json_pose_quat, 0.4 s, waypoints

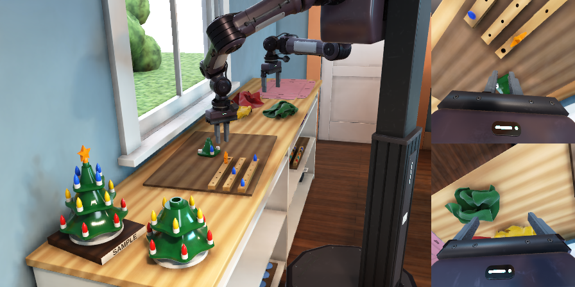R 582 -311 165, 0 0 -100, 0 100 0, 110. L 447 239 90, 1 0 -100, 39 92 0, 24. Base. Camera -494 1368 626, 61 -71 -35, -77 -64 -4
{"right": {"position": [0.582, -0.311, 0.165], "rotation": [0.001, 0.000, -1.000, 0.000], "gripper": 0.110}, "left": {"position": [0.447, 0.239, 0.090], "rotation": [0.004, 0.200, 0.980, 0.001], "gripper": 0.024}, "base": [0.000, 0.000, 0.000]}

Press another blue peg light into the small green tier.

{"left": {"position": [0.316, 0.214, 0.077], "rotation": [0.002, 0.200, 0.980, 0.000]}}
